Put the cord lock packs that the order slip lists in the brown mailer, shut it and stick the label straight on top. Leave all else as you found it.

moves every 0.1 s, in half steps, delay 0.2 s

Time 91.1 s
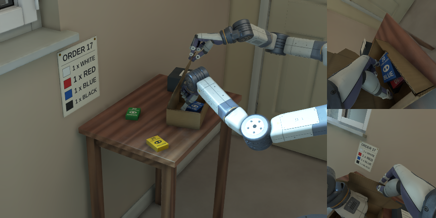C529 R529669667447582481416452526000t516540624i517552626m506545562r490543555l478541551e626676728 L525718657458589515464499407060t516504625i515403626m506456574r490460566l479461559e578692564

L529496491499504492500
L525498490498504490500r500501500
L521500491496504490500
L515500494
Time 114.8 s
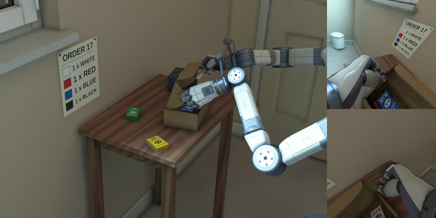C529 R535695686416553485483501599000t515541624i516554626m506545563r490543556l478542551e632695726 L521695635442555560570497571000t517459624i516445626m507455563r490457556l478458551e591716560

R525550478502516524500e512558472 L533548503511496519500
R525550490503514520500e523562476 L525550494509500519500t499486495i503517493
R518544497502510514500e523552480 L517542493506502515500
R508526499501506508500e514530488 L508528497
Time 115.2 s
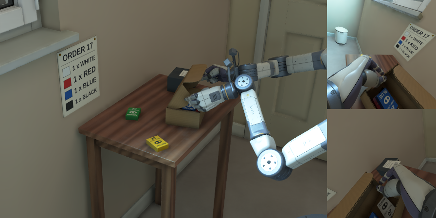C529 R539702682408539497498501600000t517540624i516553625m506545563r490543556l478542551e633705719 L527702637433542561566498575000t517460625i516445626m507455563r490457556l478458551e598724558

R502516500 L504516499500502502500
hold
hold
hold
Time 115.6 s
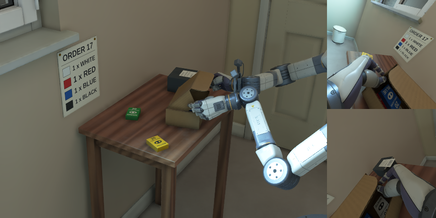C529 R541706682406533501502501600000t516539624i516553625m506545563r490543556l478542551e635709718 L529706636430537561566500575000t515461625i516446626m507455563r490457556l478458551e601726555

Lt501488496i502511496
Lt500497499i500503499
Lt500501500i500499500
Lt500503500i499497500
Lt500505500i499495500m500500501r500500501
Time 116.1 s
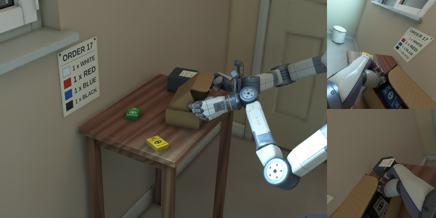C529 R541706682406534501502501600000t516539624i516553625m506545563r490543556l478542551e635709718 L529706636430537561566500575000t515462625i516445626m507455563r490457556l478458551e601726555

Lt500517499i499482499m500501505r500501502l500501501
Rt501513495 Lt500527499i499468497m500501504r500502506l501502505
Lt500534499i499461498m500501507r500501504l501501504
Li500475500m500500506r500501506
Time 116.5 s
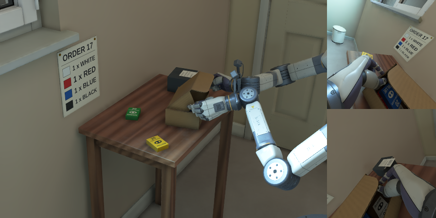C529 R541706682406534501501501600000t516539624i516552625m506545563r490543556l478542551e635709718 L529706636431538562567500575012t515472625i515434626m507456566r490458557l478459552e601726555

Li500490501m500500506r500501505l501502503
Li500501501r500501505l501502503
Lt500501500i500502500r500500502
L502500500r500500501l500500501
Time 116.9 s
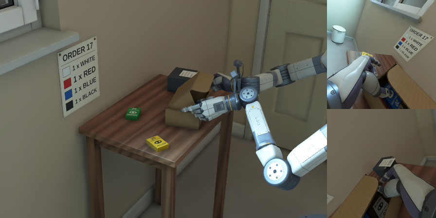C529 R541706682406534501501501600000t516539624i517552625m506545563r490543556l478542551e635709718 L529706636431538562567500575057t515501624i515403625m507457573r490460564l479461557e601726555

L505498495l500499501
L513494490
L522488484495504497500l500499501
L528480484491508493500e491492483
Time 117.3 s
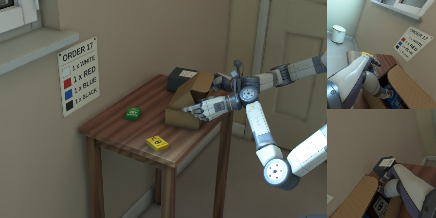C529 R541706682406534501501501600000t516539624i517552625m506545563r490543556l478542551e635709718 L529706635431537562567500575056t515502624i515405625m507457574r490460566l479461559e601726554

L529472489484512490500e480482487
L528466496478516487500
L528460500474522486500
L529458502473524484500
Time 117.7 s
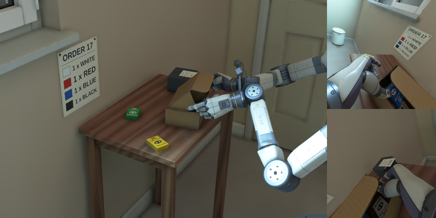C529 R541706682406534501501501600000t516539624i517552625m506545563r490543556l478542551e635709718 L535702633437546563571502570056t515502624i515405625m507457574r490460566l479461559e598723552

Rt500514495i502487495 L527458504473526484500
L524458508474528486500
L520460511476528488500e465454510
L515462516478528487500e465452511
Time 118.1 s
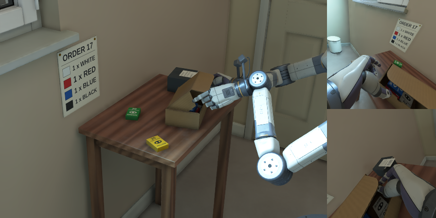C529 R541706682406534501501501600000t516539624i517552625m506545563r490543556l478542551e635709718 L542694633454564562583506556056t515502624i515405625m507457574r490460566l479461559e591716553

L506468523478530487500e463446512
L499472531480532487500e460436506
L488476538482532487500e460428506
L481482546482532487500e462422506
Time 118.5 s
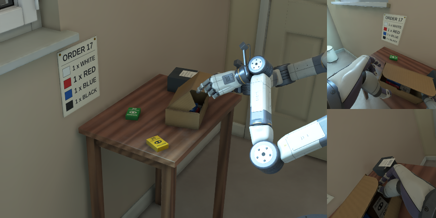C529 R541706682406534501502501600000t516539624i517552625m506545563r490543556l478542551e635709718 L545687637473577557593506536056t515502624i515405625m507457574r490460566l479461559e583704555

L476488552481532485500e465416508
L470492555484532486500e469414511
L465496558484532486500e478422526
L463502560484532486500e488442542
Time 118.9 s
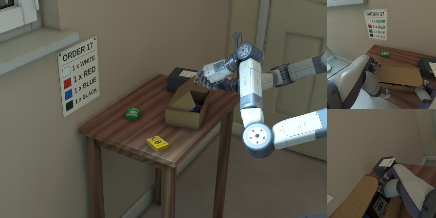C529 R541706682406534501502501600000t516539624i517552625m506545563r490543556l478542551e635709718 L542684646494586550599499513056t515502624i515405625m507457574r490460566l479461559e576688557

L465508560486530486500
L468516556486528488500
Re504508497 L476524540489520492500
R500504500 L488532524493512497500
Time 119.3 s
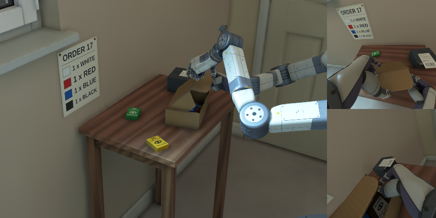C529 R541706682406534501502501600000t516539624i517552625m506545563r490543556l478542551e635709718 L536685658513591539599490491056t515502624i515405625m507457574r490460566l479461559e575677568

Re509518493 L497536509499504506500
R500504500 L504536501504502512500
R500506498e509520491 L506530499504500514500
R500504500e509518491 L506520499504500512500
